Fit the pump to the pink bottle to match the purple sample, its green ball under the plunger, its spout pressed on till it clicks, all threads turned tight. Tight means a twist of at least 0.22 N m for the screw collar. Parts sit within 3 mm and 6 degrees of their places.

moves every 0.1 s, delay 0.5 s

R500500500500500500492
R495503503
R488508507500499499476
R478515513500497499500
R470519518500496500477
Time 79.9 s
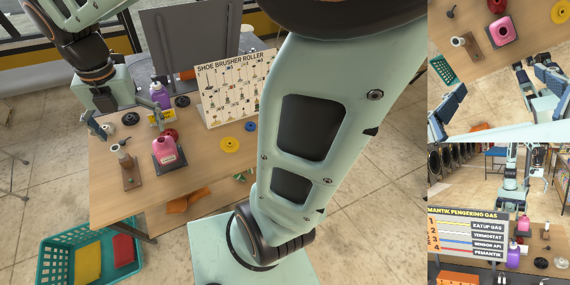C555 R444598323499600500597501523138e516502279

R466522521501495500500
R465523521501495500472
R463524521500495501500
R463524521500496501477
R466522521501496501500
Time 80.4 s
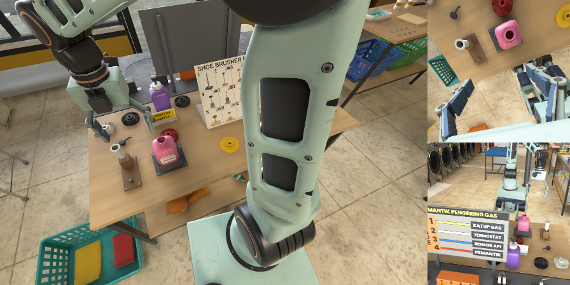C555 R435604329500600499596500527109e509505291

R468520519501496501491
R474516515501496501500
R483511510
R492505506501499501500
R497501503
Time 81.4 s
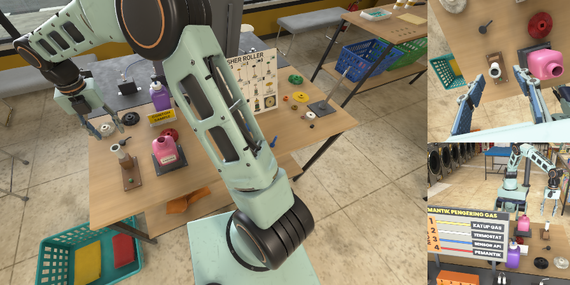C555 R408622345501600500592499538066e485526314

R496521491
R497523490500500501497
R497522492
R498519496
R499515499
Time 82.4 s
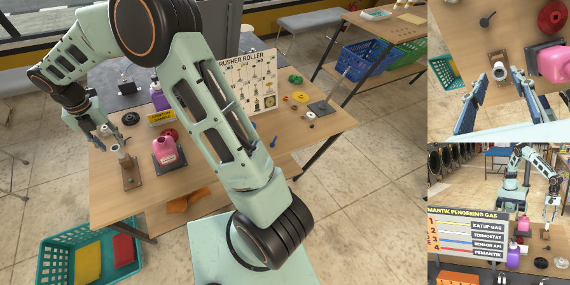C555 R406637340500600500592500538052e482529315

hold
hold
hold
hold
hold
R500500500500500500494
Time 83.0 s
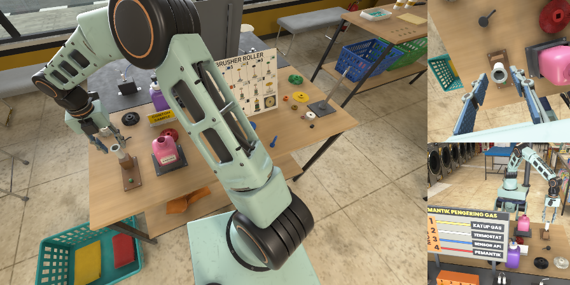C555 R406638340500600501592500538041e481530315

hold
hold
hold
hold
R500488500
R500475500
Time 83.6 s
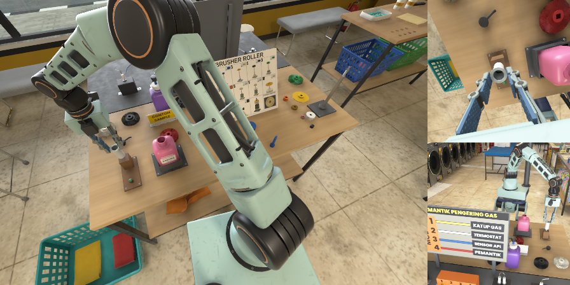C555 R406638340500600501592500538035e481530315

R501467500
R501466500e508492497
R500466500
R502464501
R513464502499500499500
R525465503
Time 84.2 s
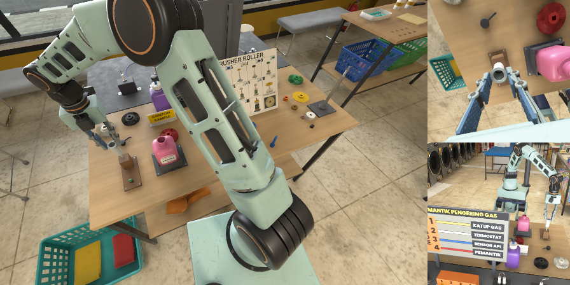C555 R406629340499600501592500538035e483526312

R537468506
R545472507
R548475507
R548476507
R548479507
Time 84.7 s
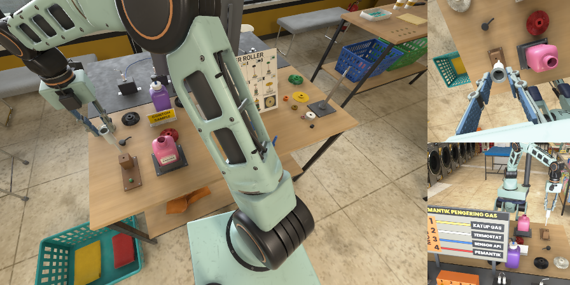C555 R411609341500600500592500538035e491519309

R547485507499500499500
R537498506
R525512504
R512523503
R503528501500500499500
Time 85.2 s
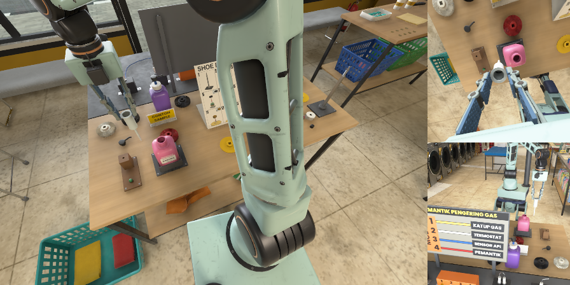C555 R437595345499600501592500539035e509507297

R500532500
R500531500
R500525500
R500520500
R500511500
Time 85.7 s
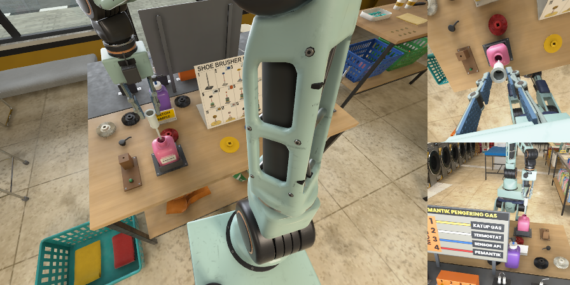C555 R449602347500600500592500538035e513506294

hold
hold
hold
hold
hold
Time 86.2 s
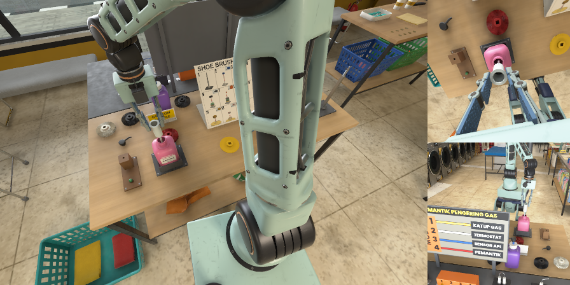C555 R449615347501600500592500538034e512507298

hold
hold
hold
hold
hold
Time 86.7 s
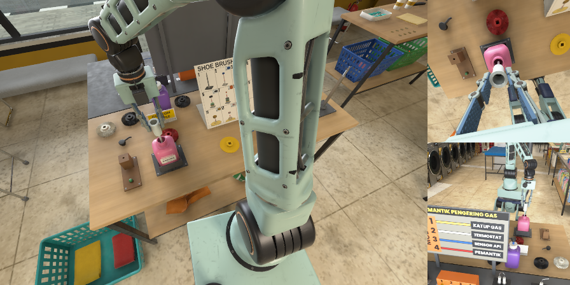C555 R449615347501600500592500538033e512507298

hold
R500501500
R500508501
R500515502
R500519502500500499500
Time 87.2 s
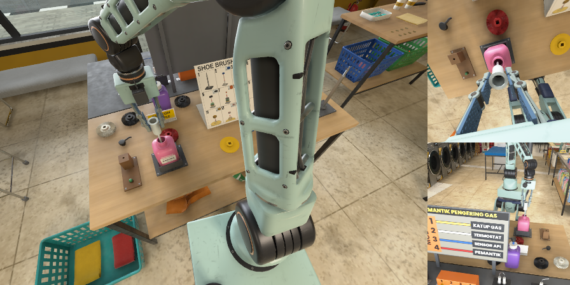C555 R449615347501600500592500538033e512507298

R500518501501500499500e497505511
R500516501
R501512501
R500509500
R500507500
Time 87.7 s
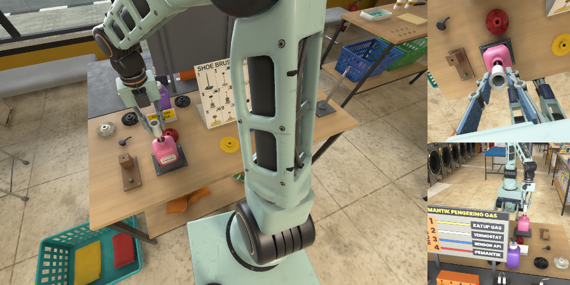C555 R449620348501600500592499538033e510509301

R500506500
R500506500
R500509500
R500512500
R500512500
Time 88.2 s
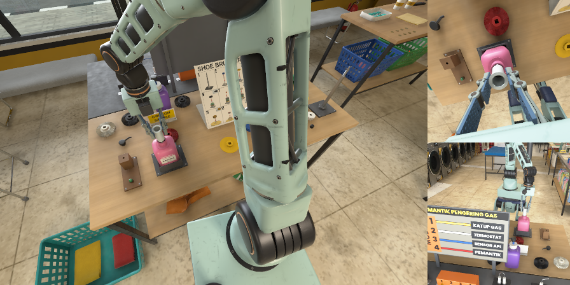C555 R449627348502600500592498538033e509511305

R500511500500500500515
R500506500
hold
R500500500
hold
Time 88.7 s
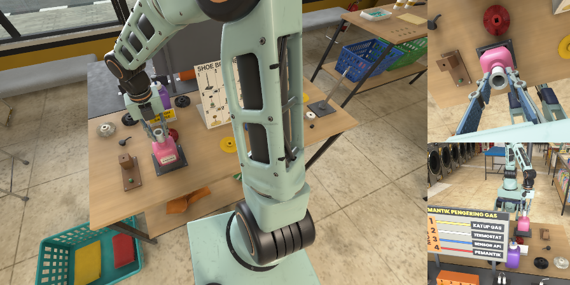C555 R449632348502600500592498538033e508512307

hold
R499489499
R497478498500500501500
R488475491
R479481483
R468493476
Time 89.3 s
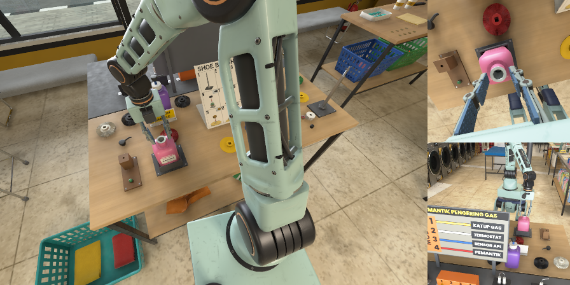C555 R449634348502600500592498538048e507513308

R461505471500500500497
R461518470
R464526474
R468534476
R472539479500499501500
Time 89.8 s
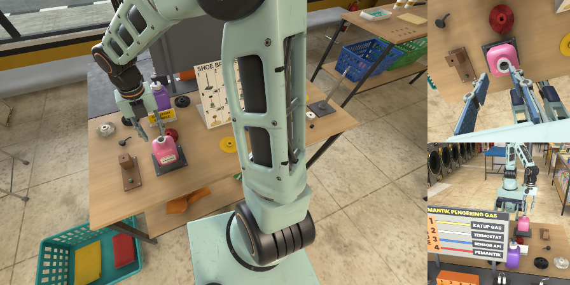C555 R442624343501600501592499538048e506511303

R475539482
R479536484
R483527487
R489516492
R495507496
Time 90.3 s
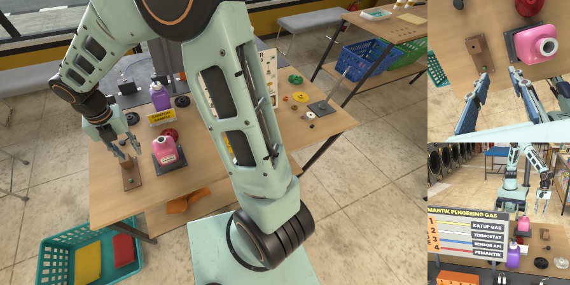C555 R423638327502600500592499538045e490519307

hold
hold
R500500500
R500502500500500500490
R501512500e498506505
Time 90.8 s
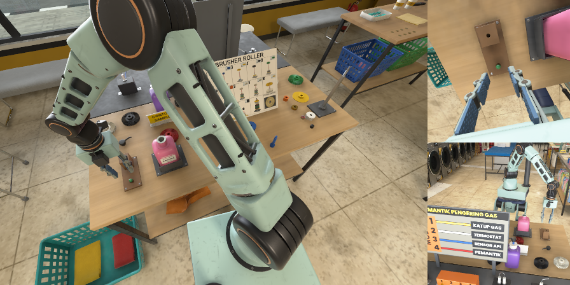C555 R414652321501600500592499539045e480526309

R501522500500500501481e494510508
R502528500
R501528500
R501525500
R500517500
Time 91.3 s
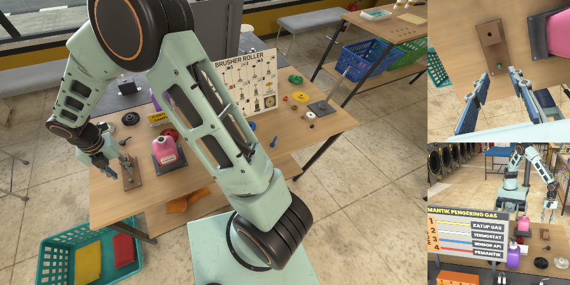C555 R413653321501600500592499539044e479527310

R501508500
R500502500
hold
R500500500500501500485
hold
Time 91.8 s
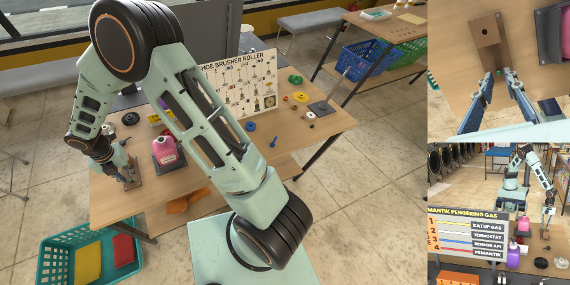C555 R414667320500600500592500539026e474534313

R500500500500500500500
hold
hold
R499500500500500500497
R499500500500500500497
